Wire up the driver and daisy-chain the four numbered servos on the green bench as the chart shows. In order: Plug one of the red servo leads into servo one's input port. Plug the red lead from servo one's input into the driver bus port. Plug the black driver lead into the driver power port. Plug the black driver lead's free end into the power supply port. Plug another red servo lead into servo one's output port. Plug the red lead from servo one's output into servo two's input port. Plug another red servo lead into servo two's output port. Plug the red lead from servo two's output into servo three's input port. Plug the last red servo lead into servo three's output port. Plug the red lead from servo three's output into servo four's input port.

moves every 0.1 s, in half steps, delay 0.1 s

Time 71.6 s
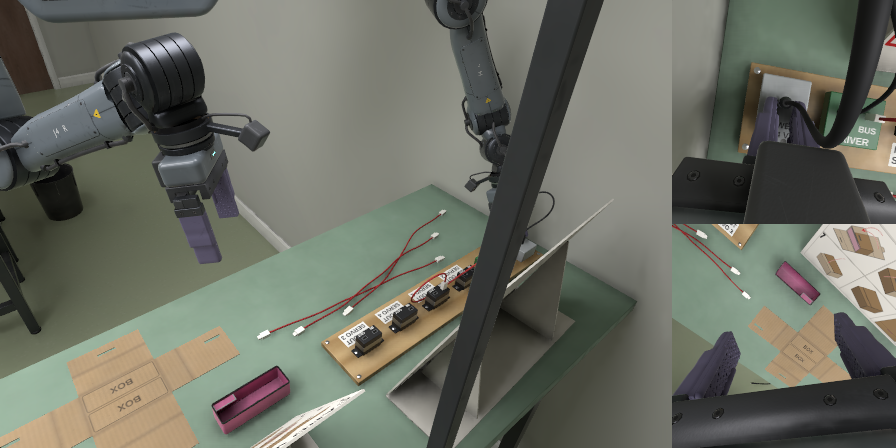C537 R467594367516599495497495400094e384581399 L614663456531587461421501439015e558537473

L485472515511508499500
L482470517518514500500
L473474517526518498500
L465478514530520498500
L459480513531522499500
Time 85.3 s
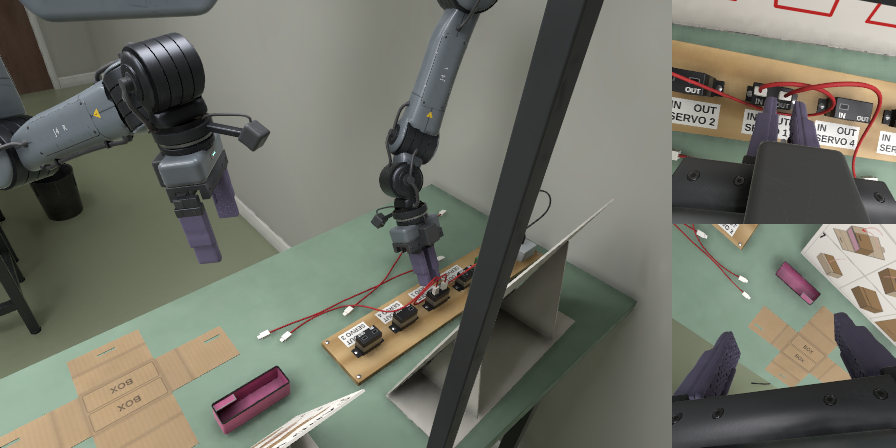C537 R467594367516599495497495400094e384581399 L554659414531586459421500439016e561530465

L462474470496498514500
L447482460494496519500e503494489
L430490453493496526500e501502481
L420496447494494531500e499510476
L414500448495492534500
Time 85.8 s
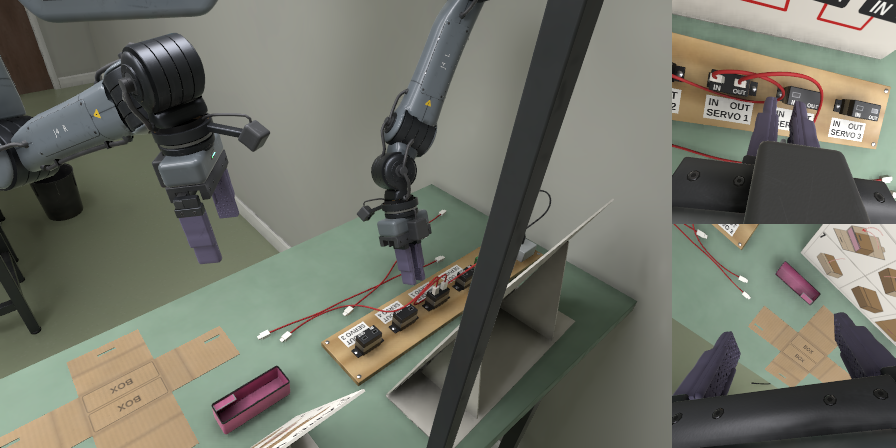C537 R467594367516599495497495400094e384581399 L542653406519588456424485437016e563527465

L412502449496490536500
L416506456498488535500
L421508462498488535500
L426506467500486534500
L430506471502484533500e490522473
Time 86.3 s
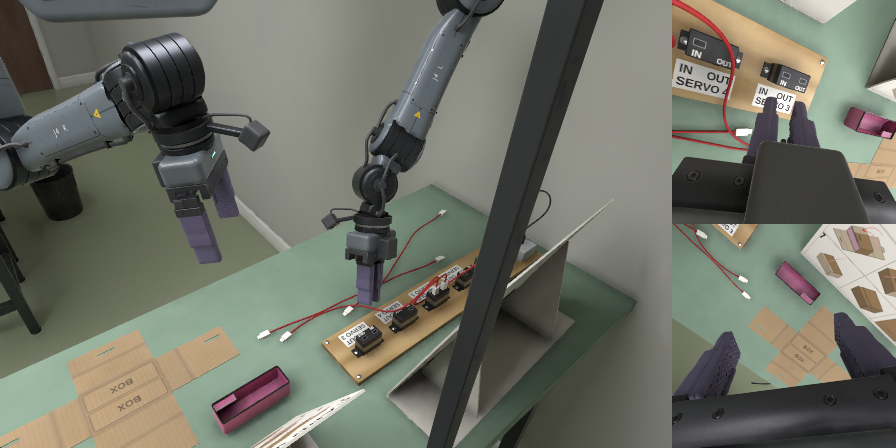C537 R467594367516599495497495400094e384581399 L519654393495589454439460431016e561533458

L435506476502484533500e490520473
L441506479502484533500
L448506482503484532500
L451506485503482532500
L455506488502480530500
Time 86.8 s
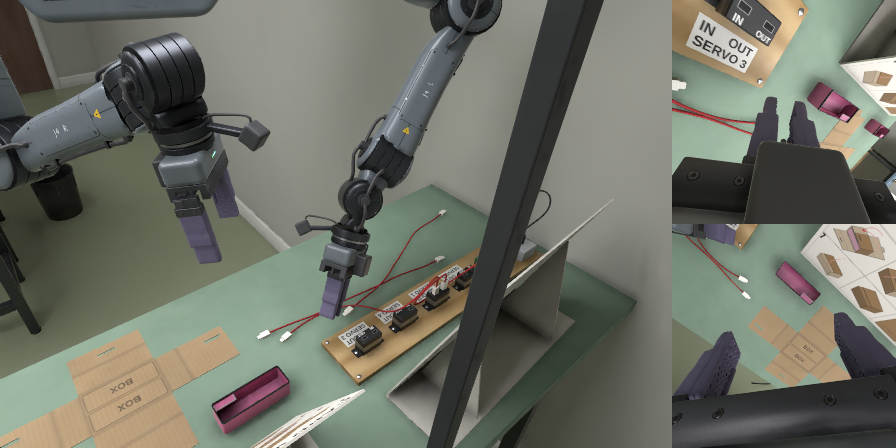C537 R467594367516599495497495400094e385581399 L502655387475585453466447422016e558539452

L460506494504482529500
L467504493507482530500
L471506497507480530500
L475506500507478530500
L478508505507480530500e487524523
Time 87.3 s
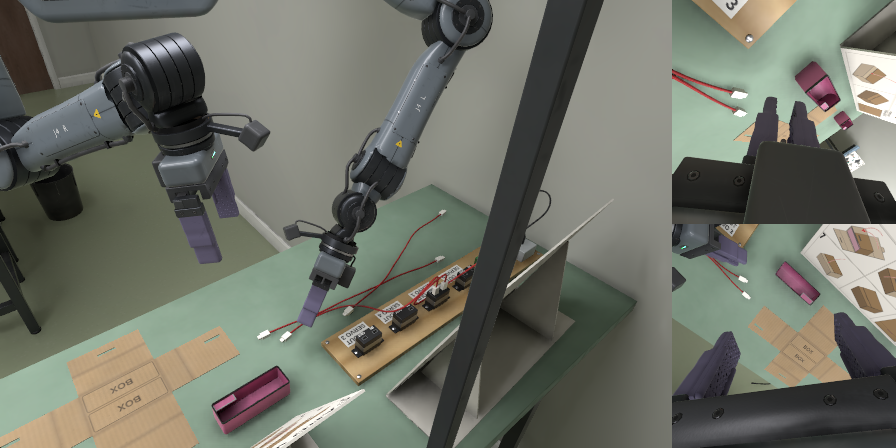C537 R467594366516599495497495400094e385581399 L491657384460578451497446416016e555545452

L481506503506480528500e479538554
L484506508508478528500e469546578
L491506514510478528500e462546581
L498508513510478527500e457542577
L500506513508478528500e451540574
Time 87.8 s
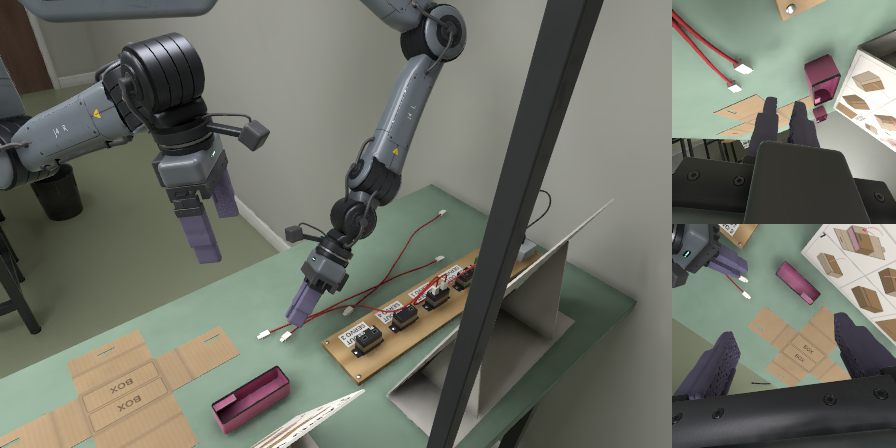C537 R466594367516599495497495400094e385581399 L486659386450569448528456415016e548555466

L501506520508478528500e448536568
L505508522510476527500e445532563
L508508523510476527500e442532558
L509506525510476527500e440528554
L513506529509476525500e439524548
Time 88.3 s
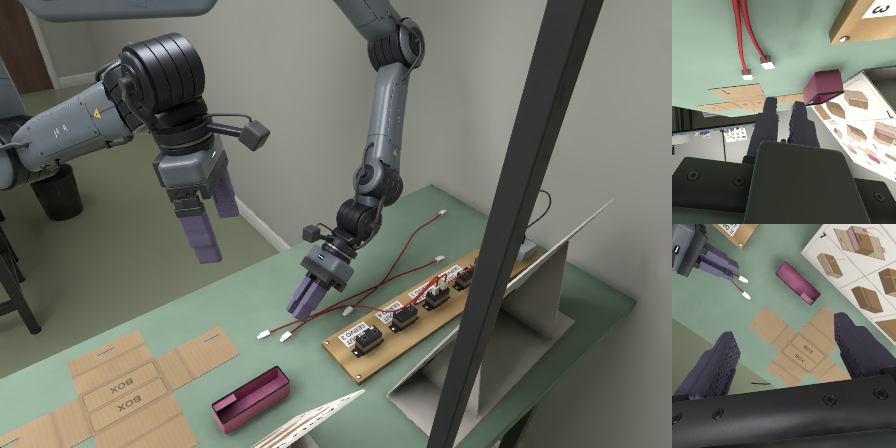C537 R467594367516599495497495400094e385581399 L487661392445560442555475421016e534564485

L514508531509476525500e438520542
L515508533509478525500e442520535
L513506529507480521500e451516528
L510504524506484515500e465510519
L507502514503492510500e478504509
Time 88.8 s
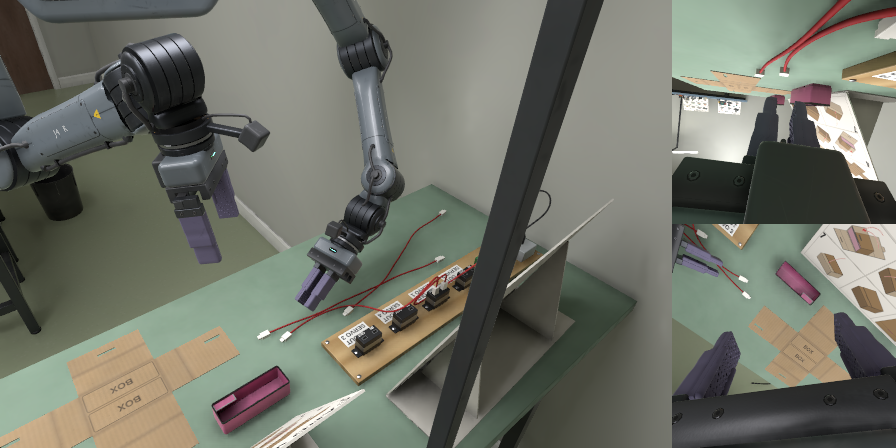C537 R466594367516599495497495400094e385581399 L491662400445552435575496434016e518570496

L503500505
L500500500500500500500
L499500498
hold
L497502495500500500504
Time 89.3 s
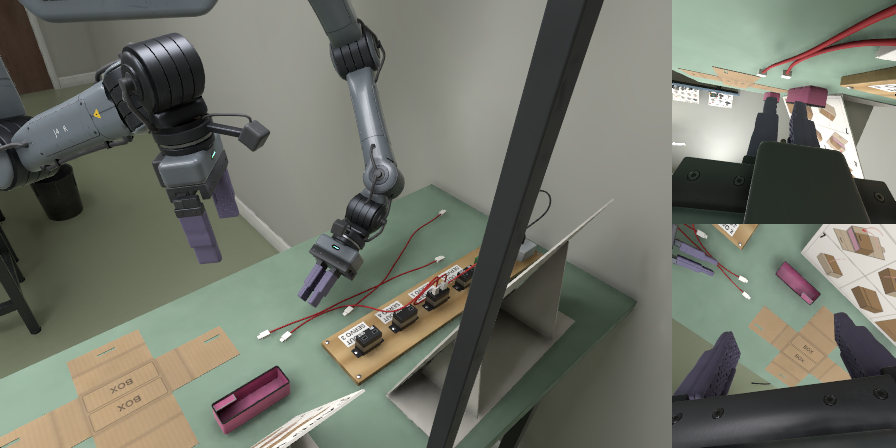C537 R467594367516599495497495400094e385581399 L492663402446551434577500437016e515570497

L491506487
L483510480e478518484
L477512474e465526480
L475514470e463526477
L477514469e465524473
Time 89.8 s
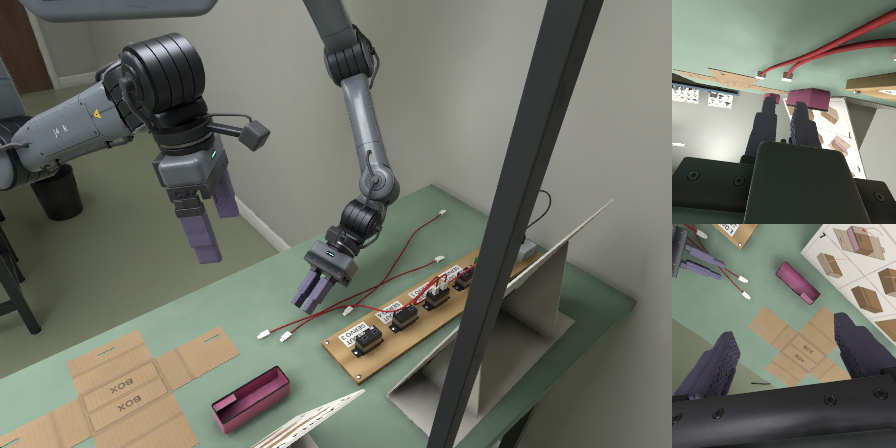C537 R467594367516599495497495400094e384581399 L488665398445551434577500437020e511574494

L478514471e464522471
L479518473e471520470
L482522478
L489526488
L497522495
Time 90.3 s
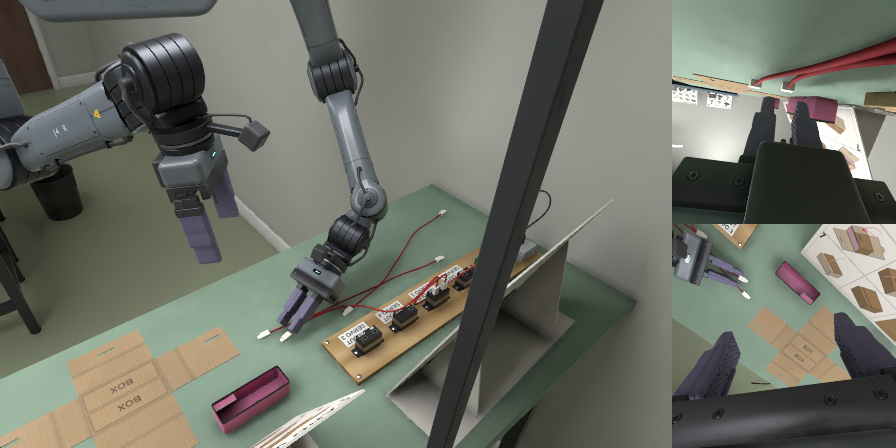C537 R466594367516599495497495400094e384581399 L482669391445551434577500437020e503580486

L499512498
L500506500
hold
hold
hold
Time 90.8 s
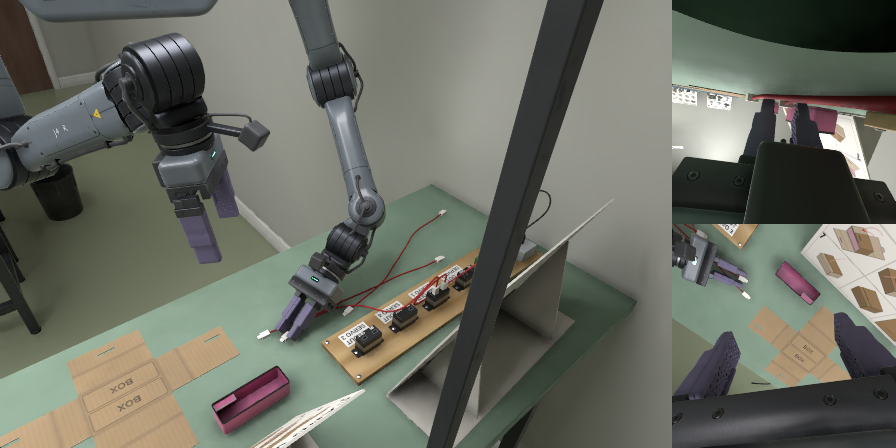C537 R467594367516599495497495400094e384581399 L482673390446551434577500437020e503581483

L500500500500500500480
hold
hold
hold
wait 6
L500490500
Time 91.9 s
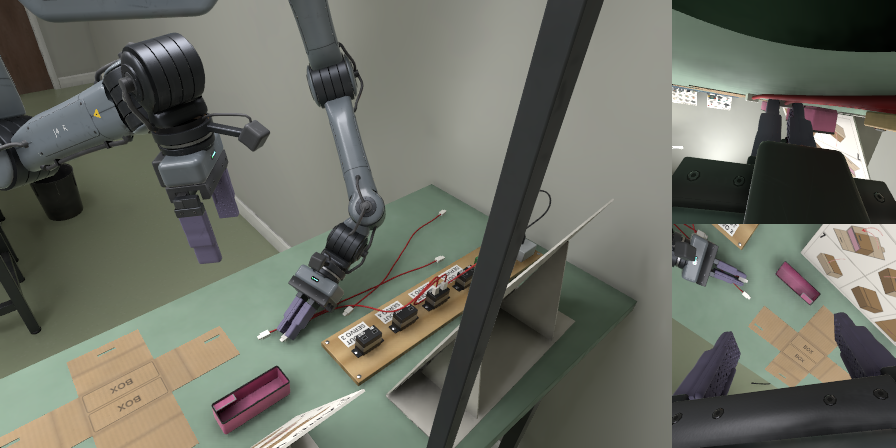C537 R467594367516599495497495400094e384581399 L482673390446551434577500437011e503581483

L501478502
L505468504501506493500
L508460507500512487500
L518454513499516480500
L526454520498520474500e522478538
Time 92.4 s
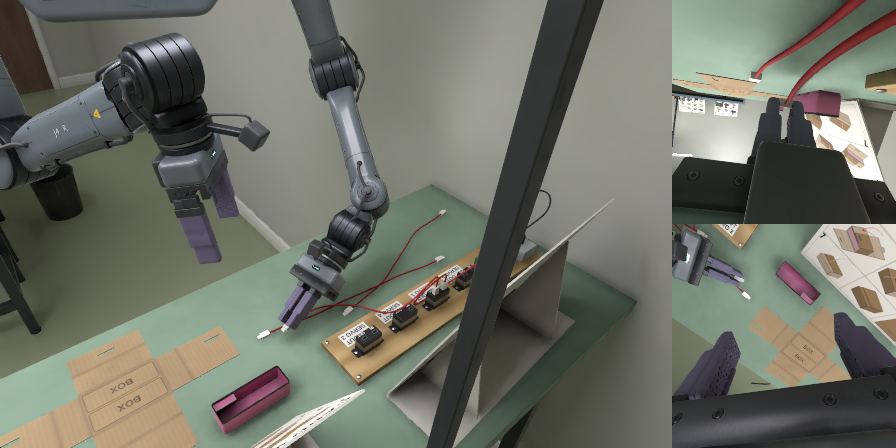C537 R467594367516599495497495400094e384581399 L483665391446555437573495432011e504579488

L535460524498522471500e517480532
L541466526499522473500
L546472528501522472500
L552476529500522470500
L552478529498524471500
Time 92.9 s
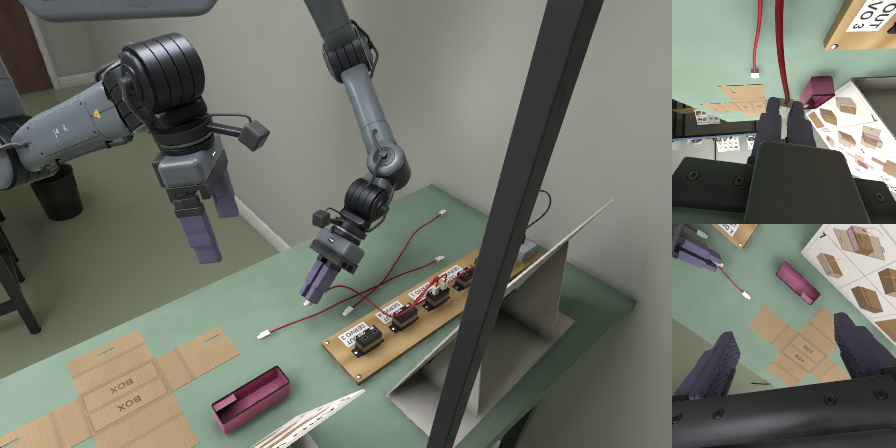C537 R467594367516599495497495400094e384581399 L494655398451569447554477419011e511572497

L552480529499524473500
L553484528501522472500
L556486529500522470500
L558488528498522471500
L558488528499522473500
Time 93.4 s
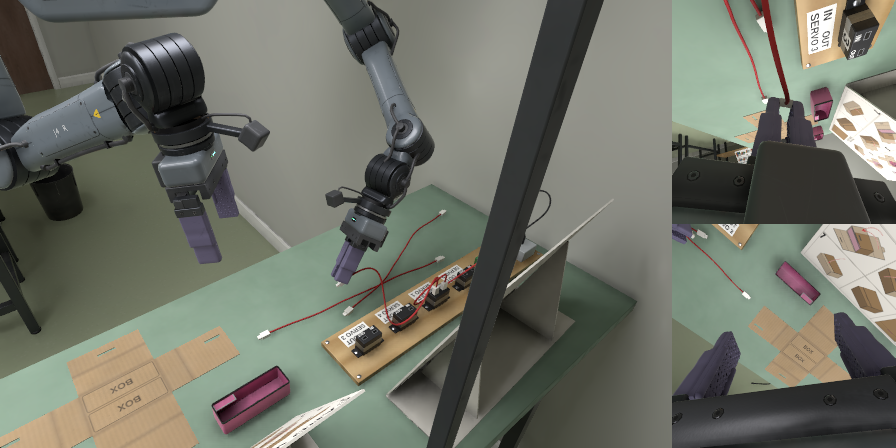C537 R466594367516599495497495400094e384581399 L509650406461581457527465410011e523563502

L557490526501522472500
L559492525500522470500
L560492527498522471500
L560492527498522471500
L561494525500522470500
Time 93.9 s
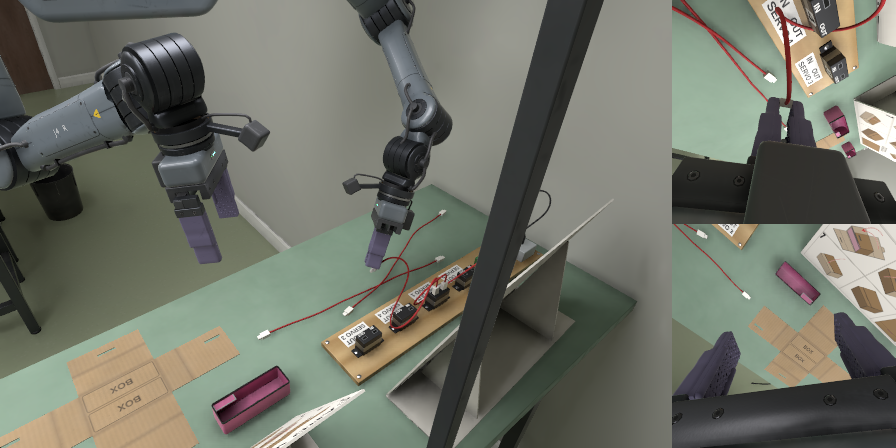C537 R467594367516599495497495400094e384581399 L525648414475590463497461408011e531553505

L561496525500522470500
L562496524500522470500
L562496524499522473500e521466509
L563496521498522471500e520466508
L563498521500522470500
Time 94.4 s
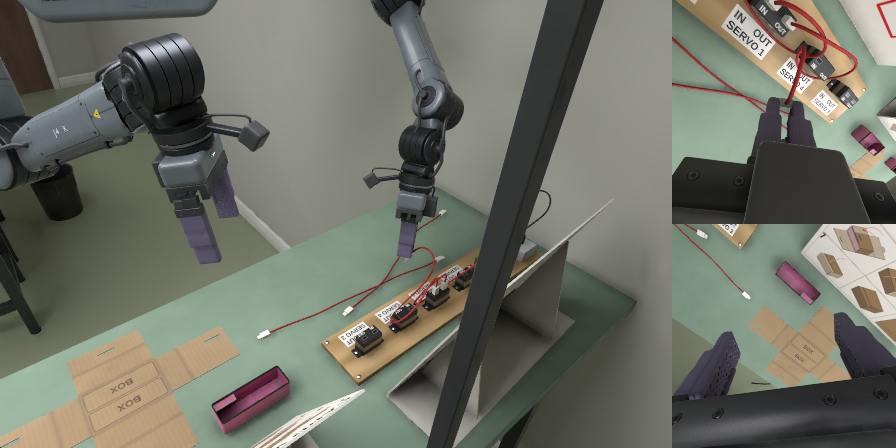C537 R467594367516599495497495400094e384581399 L542646420493594466468465412011e537544508

L561500522500520470500
L563500521498522471500
L563502521500522470500
L562504519500522470500
L561508517498522471500e507484501
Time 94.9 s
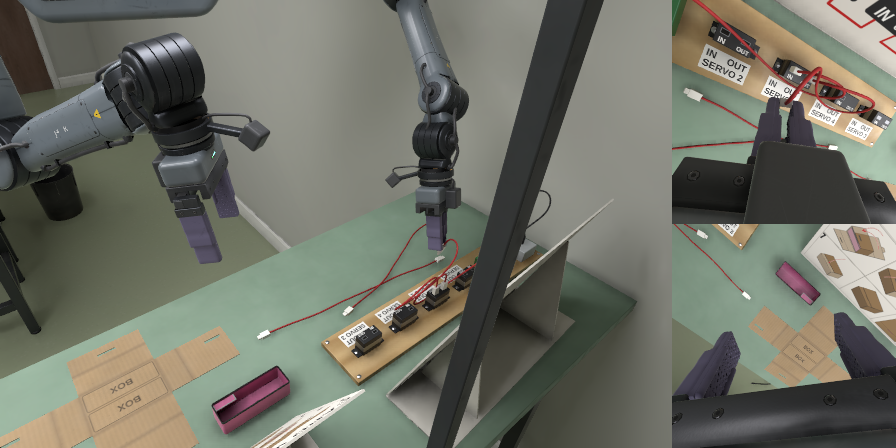C537 R467594367516599495497495400094e385581399 L560647426512593465442478422011e539537510

L563510516498522471500
L560516516500522470500
L555524514501520472500
L546534510499516478500
L532542506498512483500
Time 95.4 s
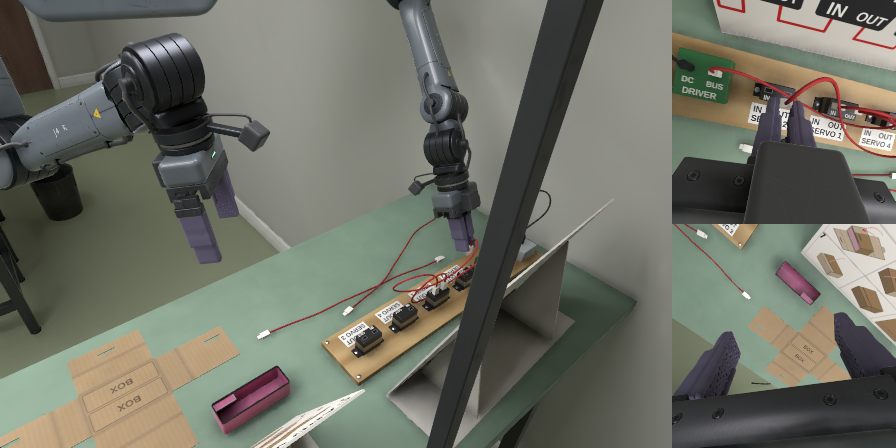C537 R467594367516599495497495400094e384581399 L576651430528588461424496436011e541536510

L515540503
L503532501
L500518500500500500500
L500508500
hold
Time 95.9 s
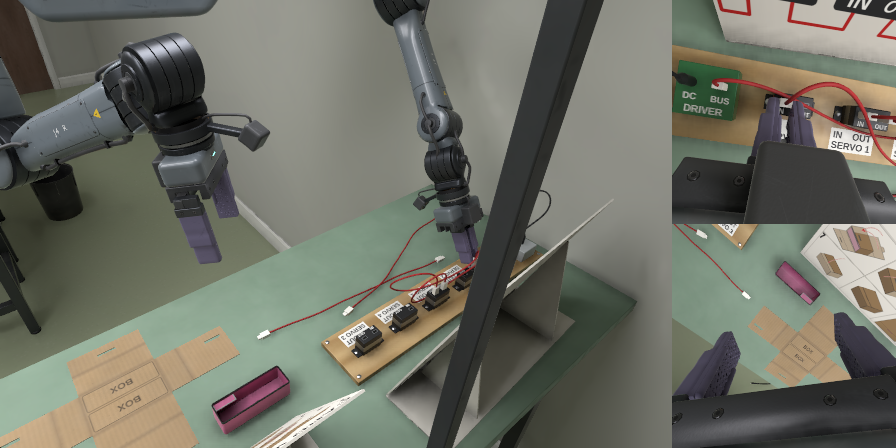C537 R467594367516599495497495400094e384581399 L579660431531586459421499439011e538544507

hold
hold
L500504500
L500508500
L500510500
L501508502
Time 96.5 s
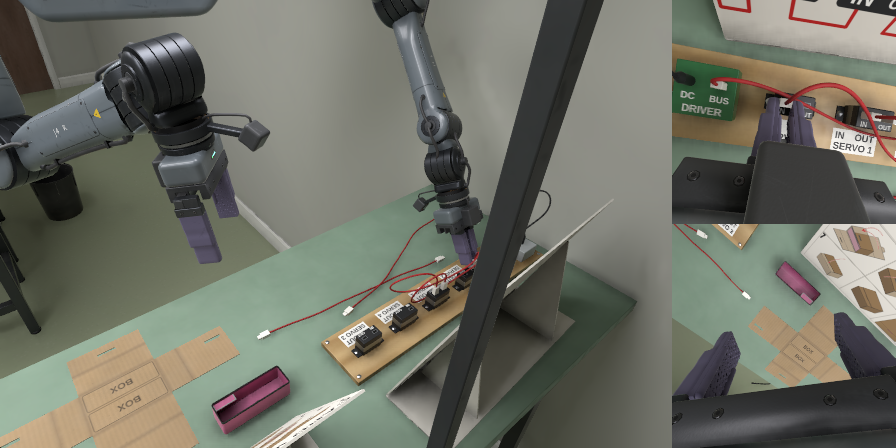C537 R467594367516599495497495400094e384581399 L579661431531586459421499439011e538545506

L497508504
L497510504
L497512506
L495512507503500501500
hold
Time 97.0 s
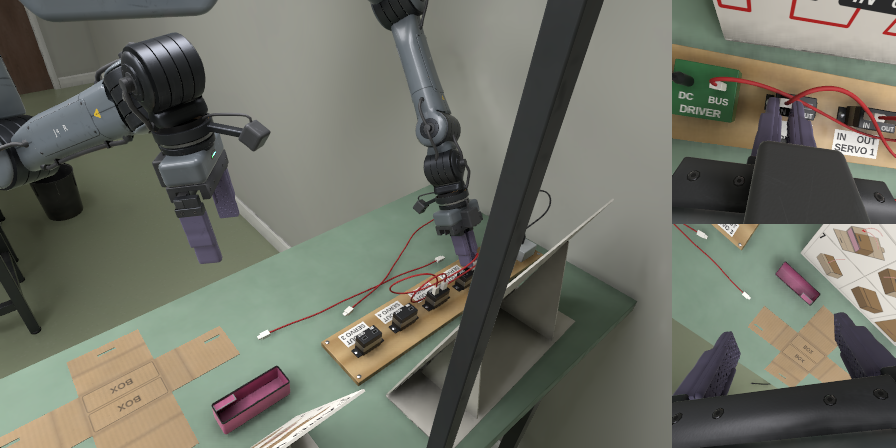C537 R467594366516599495497495400094e384581399 L579662431532585458421499439011e537546506

hold
L493514508
L491516509
L492518511
L490520512
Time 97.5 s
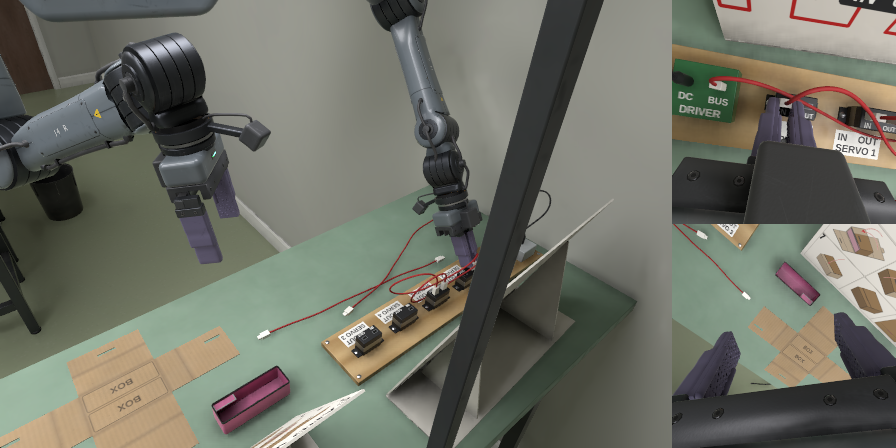C537 R467594366516599495497495400094e384581399 L579662431532585458421500439011e536546506

L492518511
L491514509
L495508507
L497504504
L498502501
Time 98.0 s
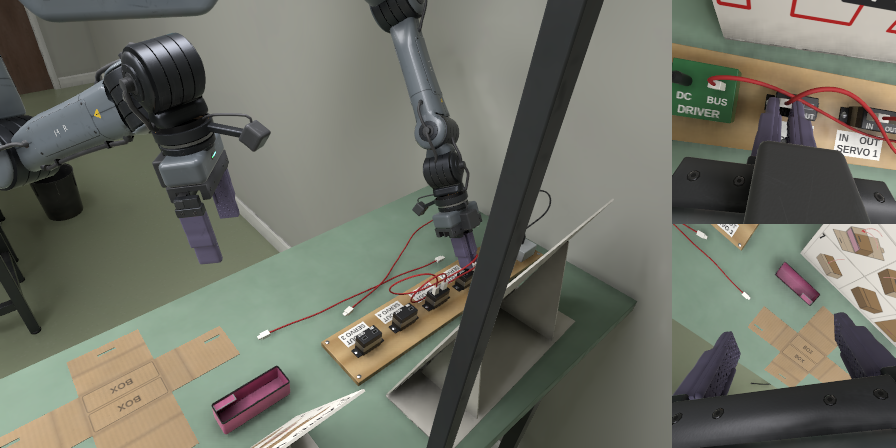C537 R467594366516599495497495400094e384581399 L579663431532585458421500439011e536547506

L498500501
hold
L498500501
hold
hold
L500500500500500500510
L500500500500500500505
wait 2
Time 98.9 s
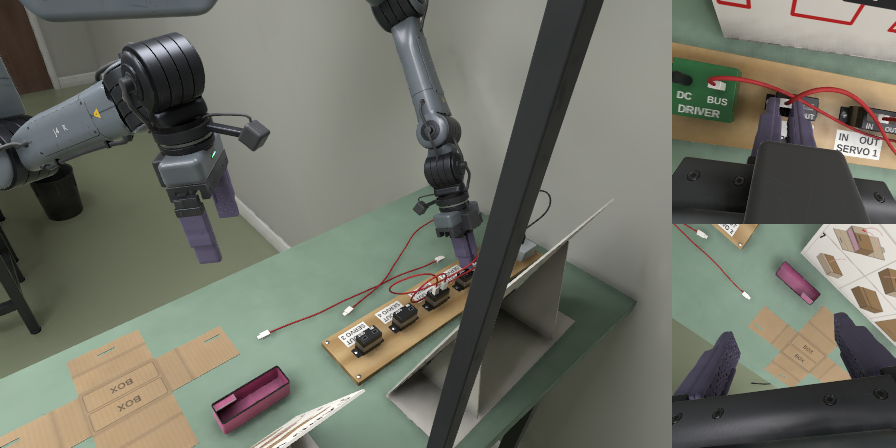C537 R467594367516599495497495400094e384581399 L579663431531586459421500439011e537547506

hold
hold
L498496501
L494488506
L492482511500498504500
L489476513501492511500e512468514
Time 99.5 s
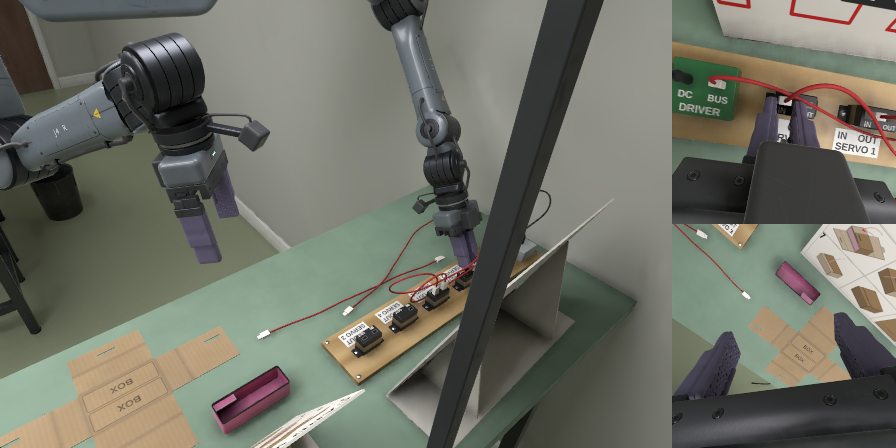C537 R467594367516599495497495400094e384581399 L579662431531586459421500439016e537546507

L484474513500486518500e514466513
L478474514500480525500
L473478512500478530500
L470480507500476530500
L466484504502476530500
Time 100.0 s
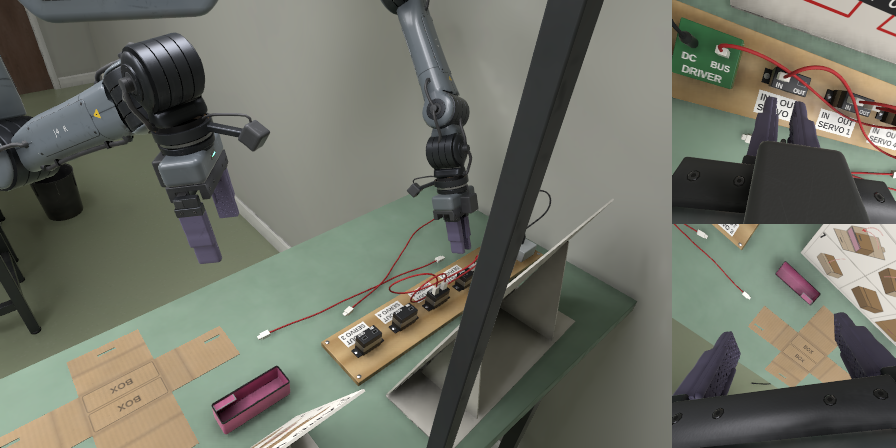C537 R467594367516599495497495400094e385581399 L573655435520591463432486428016e539538510

L463486504502478530500
L463488499500478530500
L461492498501476531500
L460496494501476531500
L461496491500476530500e502508492
